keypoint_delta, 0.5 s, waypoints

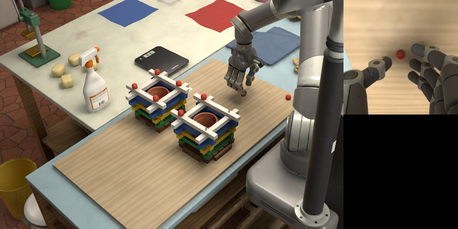R 194 1173 1562, 0 100 0, -78 0 -63, 32, tips 0 -29 176, 30 27 178, 0 27 178, -30 27 178. Base. Camera 1244, -6 64 77, 100 9 0

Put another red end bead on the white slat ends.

R499533500504499503497499498t500500500i500500500m500500500r500500500 B500500500
